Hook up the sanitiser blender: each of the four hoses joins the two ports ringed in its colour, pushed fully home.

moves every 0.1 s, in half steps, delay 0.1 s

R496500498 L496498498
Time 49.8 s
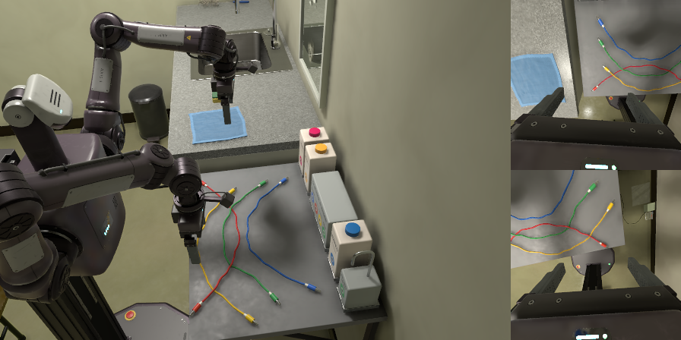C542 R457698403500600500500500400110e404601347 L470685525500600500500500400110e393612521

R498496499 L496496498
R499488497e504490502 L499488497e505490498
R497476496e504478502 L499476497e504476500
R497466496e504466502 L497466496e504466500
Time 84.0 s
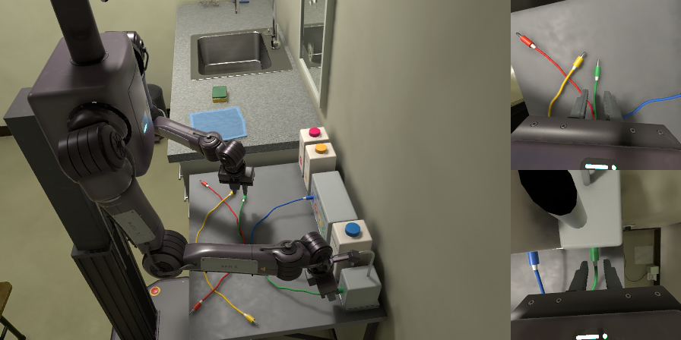C542 R541753398525597503514500401027e439691389 L476746493504597522599500483026e398692530

R496492500 L502516505
R489484499500502500500 L504538511
R466470501499512502500 L502558514
R440460504499524502500 L501566516
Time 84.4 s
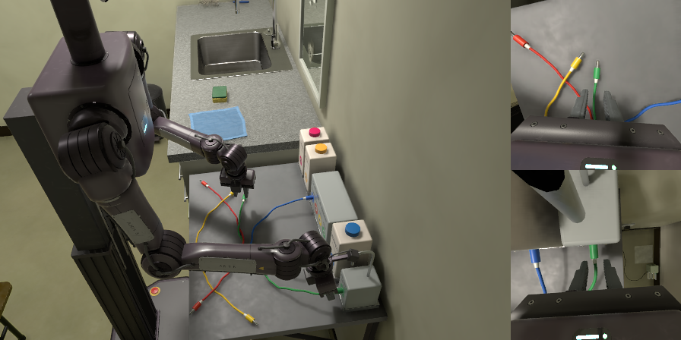C542 R539751398525597503512500401027e438691390 L477752494504598522599500483026e398692530

R420464505501544503500 L499558515
R410474502501560503500 L499542511
R409482504500566504500 L500524504
R411486503502568505500 L501512503
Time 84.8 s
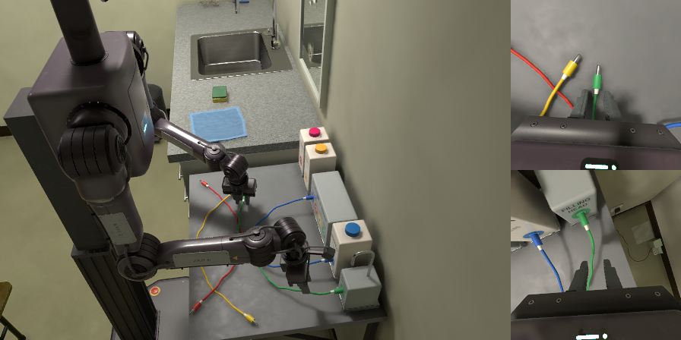C542 R522744398522597494476500403027e422695391 L477764497504597522599500483026e398692530

R414490502502570505500
R418492504503570504500
R420494505503568504500
R420494505503568504500
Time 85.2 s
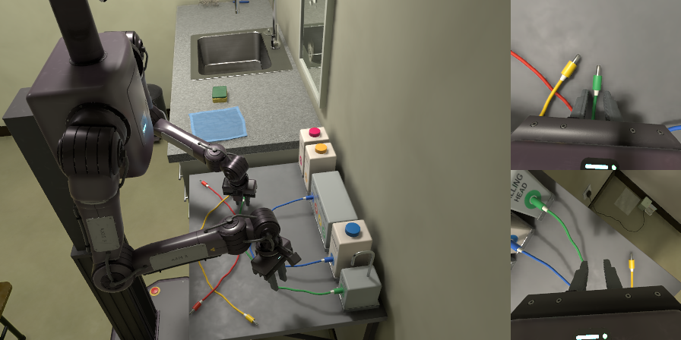C542 R504741399514598486430500428027e410694383 L477765497504598522599500483026e399692530

R419496507503568504500
R419496507504568502500
R419496507504568502500
R419498507506568501500e455482482
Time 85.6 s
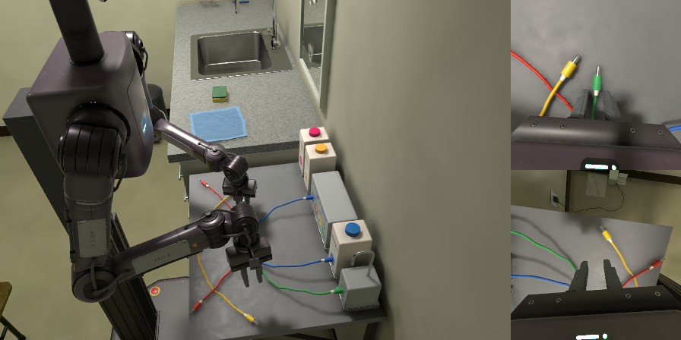C542 R486740400505599484404500472027e402690375 L477765497504598522599500483026e399692529

R419500507509568500500e443480494
R416502507509566500500e437478496
R413504508506566501500
R413508508502564501500
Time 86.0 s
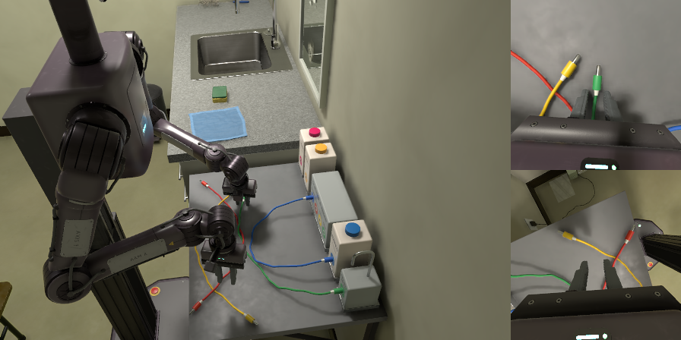C542 R468741402497599489403500523027e389686372 L477765497504598522599500483026e399692529

R428518506500554500500
R445524502498542499500
R470520503500526500500
R488514501500512500500
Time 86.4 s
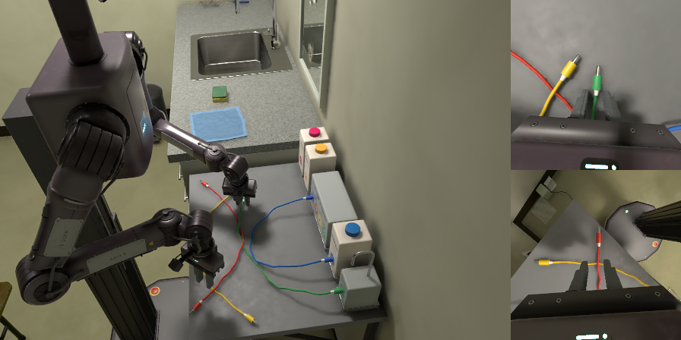C542 R453745403494599491418500558027e380679368 L477765497504598522599500483026e399692529

R496508500
R498502499500502500500
R500500500
hold
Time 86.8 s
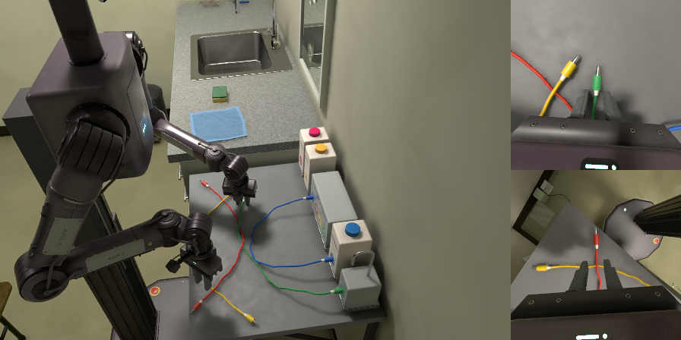C542 R453746403494599492421500561027e379679369 L477765497504598522599500483026e399692529

hold
hold
hold
R500500500
hold
hold
hold
L500500500500500500474
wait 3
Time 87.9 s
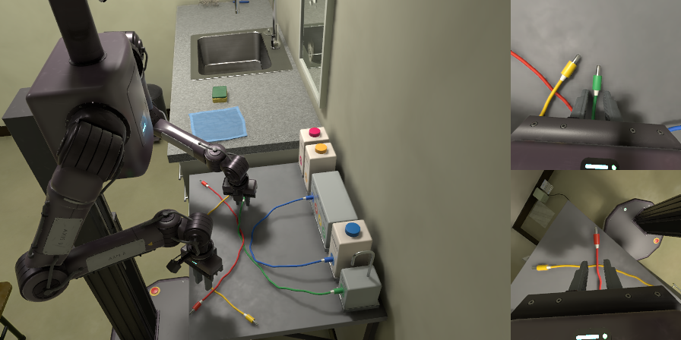C542 R453746403494599492421500561027e379679370 L477765497503598522599501483026e399692529

hold
hold
hold
hold
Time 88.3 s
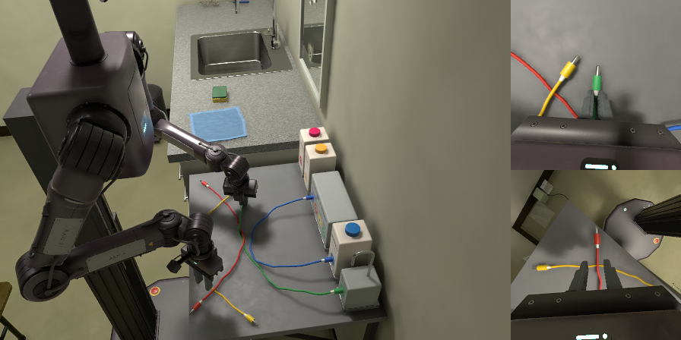C542 R453746403493599492421500561027e379679370 L478765497504598522599500483007e399692529

L496498500
L497492501
L502476496501504498500
L506456487501512498500
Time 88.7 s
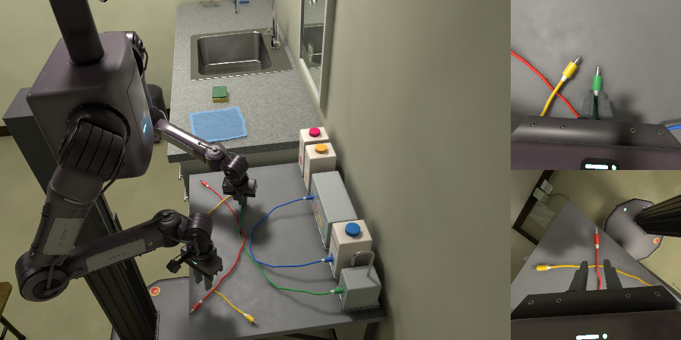C542 R453746403494599492421500561027e379679370 L477763497504598522598500483007e399692529

L520442470500526500500
L540440442502544501500
L553448419503556499500
L562462410501562498500
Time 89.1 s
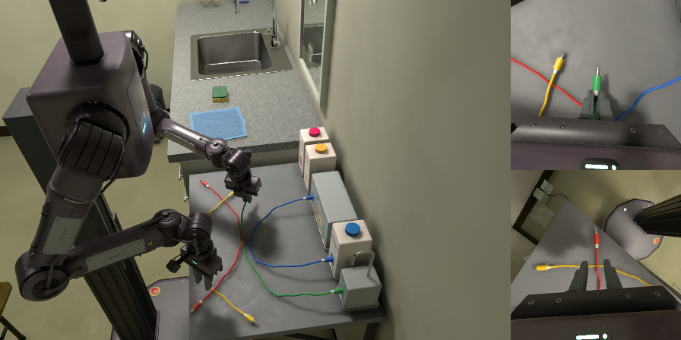C542 R453746403494599492421500561027e379679370 L484752488510597521591500458007e403693529

L567476410500564500500
L568484413501566498500
L570492417501566498500
L576498419499566497500e579480452
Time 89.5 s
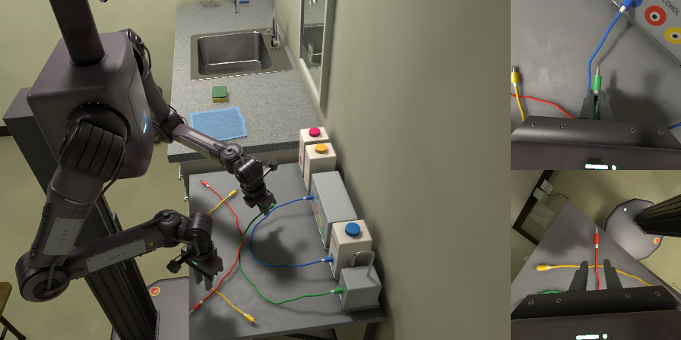C542 R453746403494599492421500561027e379679370 L499747468519597515560501420007e418693520

L583504423499562497500
L587512429498556499500
L579518445498542499500
L563522467498524499500
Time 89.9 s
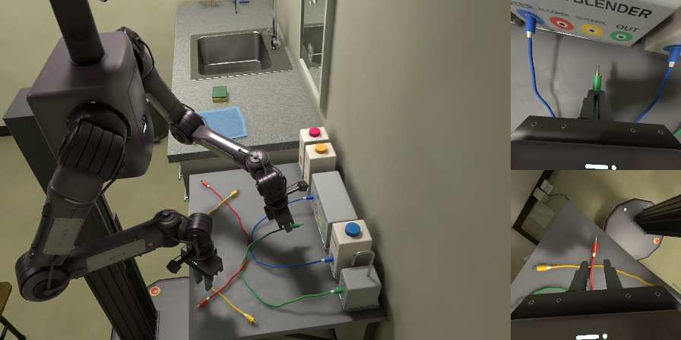C542 R453747403493599492421500561027e379679370 L518749452525597505519501402007e437687509

L543520486
L523512498
L510506503
L505502503
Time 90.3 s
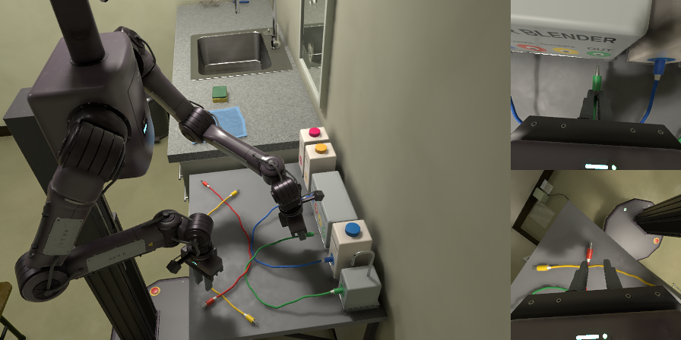C542 R453747403494599492421500561027e379679370 L526753448525597503513500401007e446681503

L503500504
hold
L499498502
hold
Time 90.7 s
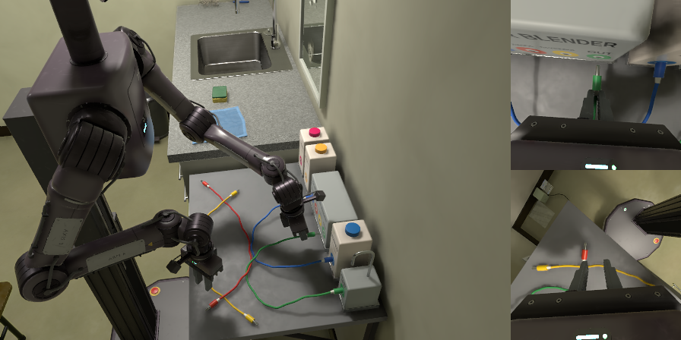C542 R453747403493599492421500561027e379679370 L527753448525597503513500401007e447680502

hold
hold
hold
L498498504
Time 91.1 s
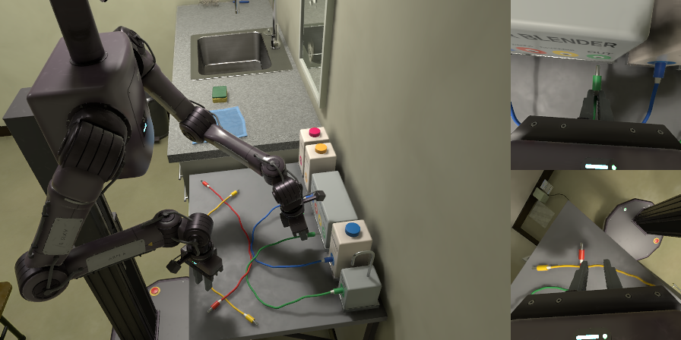C542 R453746403494599492421500561027e379679370 L527753448525597503513500401007e447680502

hold
hold
L496498503
hold
